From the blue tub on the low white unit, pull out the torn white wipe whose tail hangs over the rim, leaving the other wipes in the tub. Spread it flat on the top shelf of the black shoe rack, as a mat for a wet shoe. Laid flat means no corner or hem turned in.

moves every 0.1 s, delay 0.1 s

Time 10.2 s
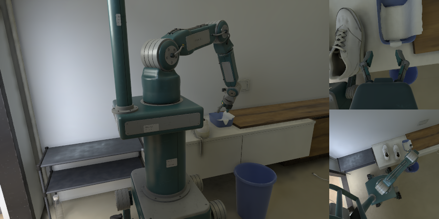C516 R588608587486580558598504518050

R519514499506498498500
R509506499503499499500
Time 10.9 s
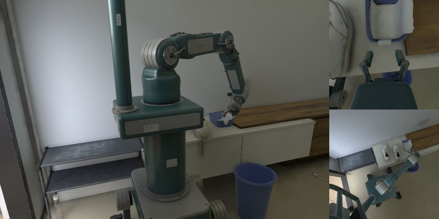C516 R595613586486577563598500521050

R497519506
R497525508
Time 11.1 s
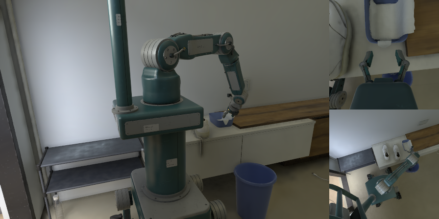C516 R595618588486577563598501521050

R497525509500501499500
R497522509
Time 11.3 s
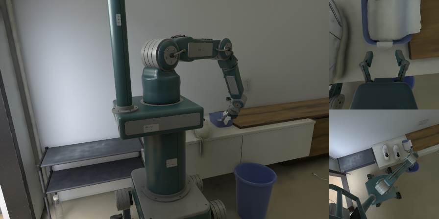C516 R595622590486577563598501521050

R498517508
R498509506
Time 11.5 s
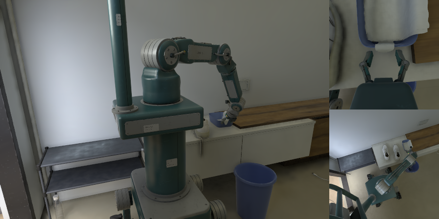C516 R594627592487577563598500521050

R499502502
hold
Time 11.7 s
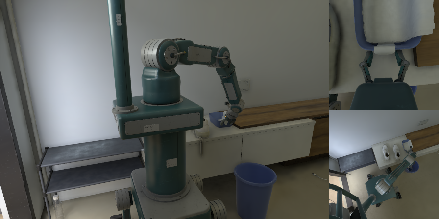C516 R594629593487577563598500521050

R500498498500500500460
R499498499500500500460
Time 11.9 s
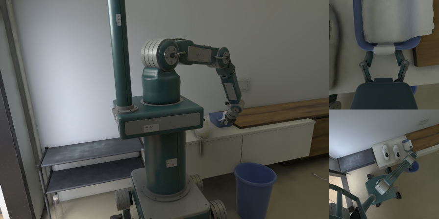C516 R594629593487577563598500521050

R499498499501500500460
hold
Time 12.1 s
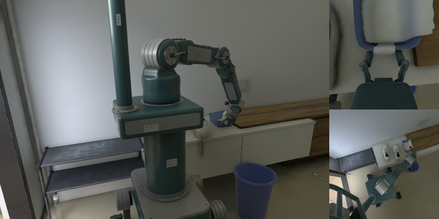C516 R594629593487577563598500521050

R500499499500500500500
R500499500500500500460
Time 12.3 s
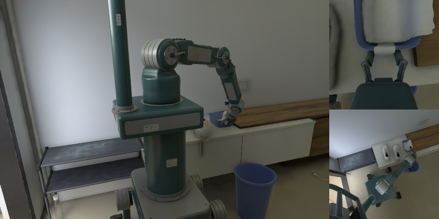C516 R594629593487576563598500521038

R499498500500500500469
R499498499
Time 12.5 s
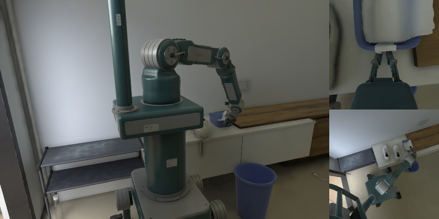C516 R594629593487577563598500521001

hold
R500498499
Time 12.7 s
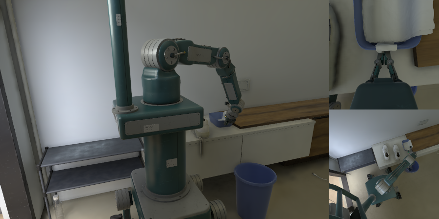C516 R594629593487577563598500521000

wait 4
R500497499
R500496499
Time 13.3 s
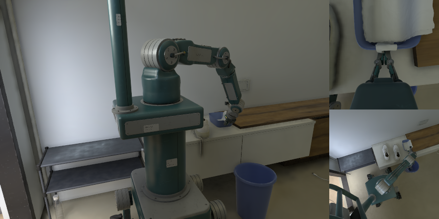C516 R594629593487577563598500521000

hold
hold
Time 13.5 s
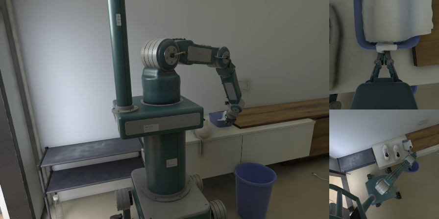C516 R594629593487577563598500521000

R499487499
R499475499
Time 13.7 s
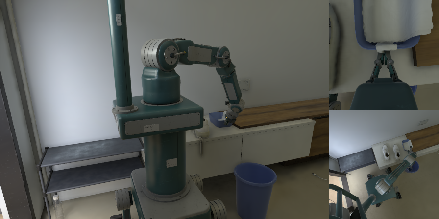C516 R594627593487577563598500521000

R500467502
R498466505
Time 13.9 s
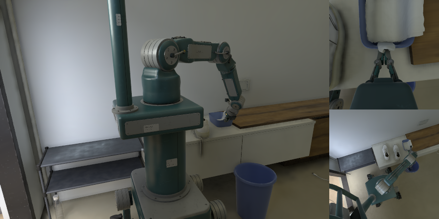C516 R594622593487577563598500521000

R497465508
R497466510
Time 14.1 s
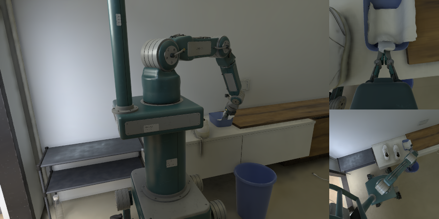C516 R593613595487577563598500521000

R497466512
R496466514
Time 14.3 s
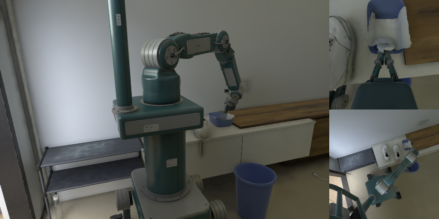C516 R593608597487577563598500521000

R496467515
R496468516
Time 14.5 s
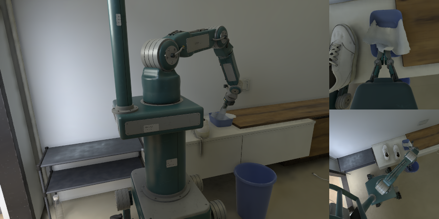C516 R592601600487577563598500521000

R496467515
R496466514
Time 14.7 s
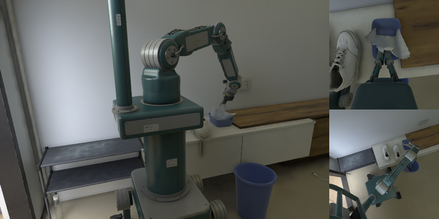C516 R592594604487577563598500521000

R497463511
R497459508
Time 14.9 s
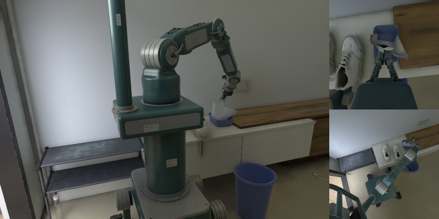C516 R591587607487577563598500521000

R498455504
R499451502
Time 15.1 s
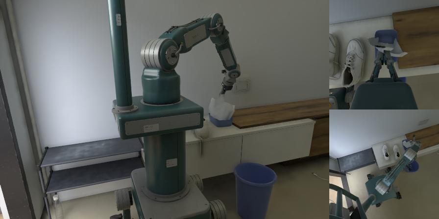C516 R591578608487577563598500521000

R499451500
R499454499
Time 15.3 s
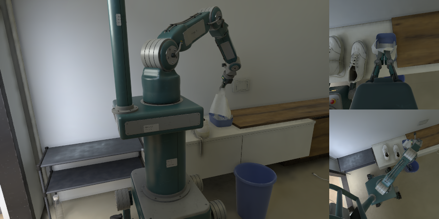C516 R591565609487577563598500521000

R500463499
R500472499
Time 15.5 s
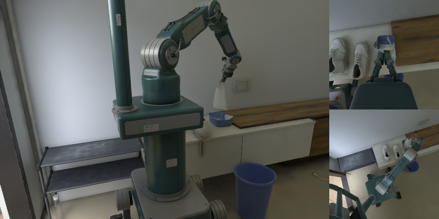C516 R591559609487577563598500521000

R500484499
hold
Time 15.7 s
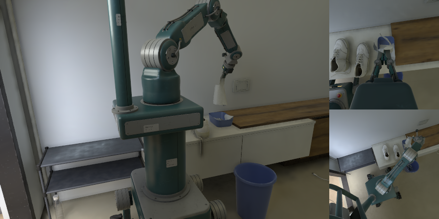C516 R591554609487577563598500521000

hold
hold
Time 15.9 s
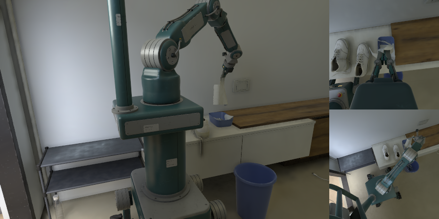C516 R591554609487577563598500521000

hold
R499498499
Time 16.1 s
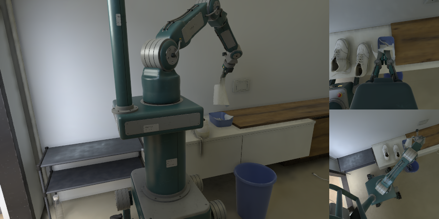C516 R591554609487577563598500521000

hold
hold
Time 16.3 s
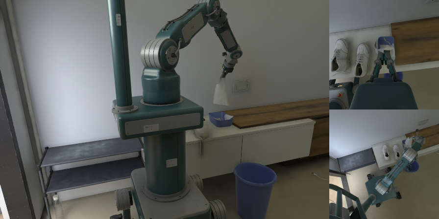C516 R591554609487577563598500521000

R490498497500499500500
R480498495500497500500
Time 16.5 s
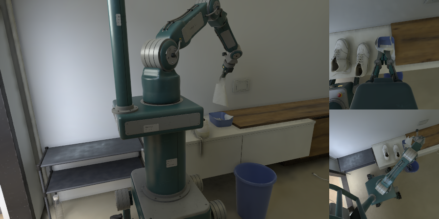C516 R590554609486577563598500521000

R471498492500496500500
R464498490500495501500
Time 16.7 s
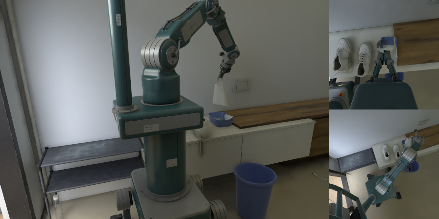C516 R585554608485577562597500524000

R456498489500494501500
R450498487500493500500
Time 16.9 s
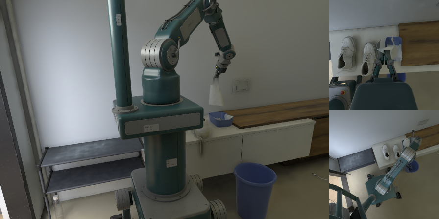C516 R574554605481577562596501528000

R448498487499492500500
R448498487499492501500
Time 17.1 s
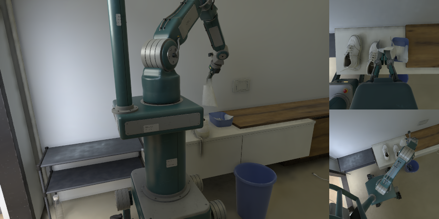C516 R565553603479577561595501532000

R447499486500492501500
R448499486500492501500
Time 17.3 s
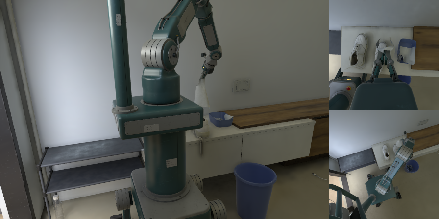C516 R551554600474577559592501539000

R448498487499492501500
R448498487499492501500
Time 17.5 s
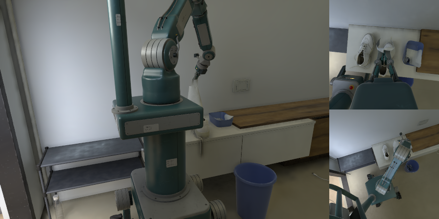C516 R540554598470577556590502544000

R447498487500492501500
R447498486500492501500
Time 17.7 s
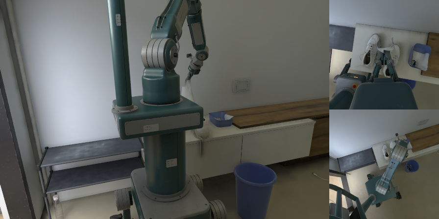C516 R528554596467577555587503549000

R448499486499492501500
R448499487499493501500
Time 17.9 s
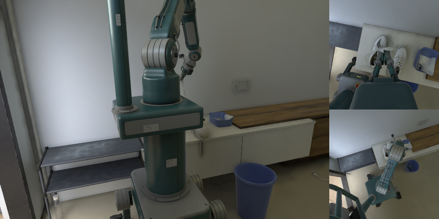C516 R519553594464577553585503553000

R448500487500493501500
R448501487500492501500
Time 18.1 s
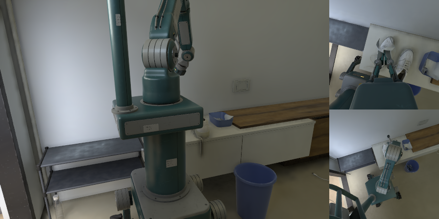C516 R505554591460577550581504559000

R448502486499492501500
R449502487499493501500
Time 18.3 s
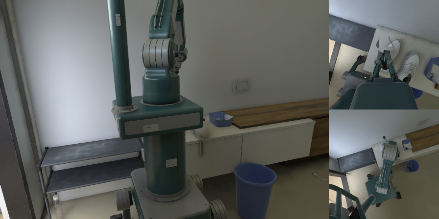C516 R497555589458577548578504562000

R449503487499493501500
R448505487499493501500
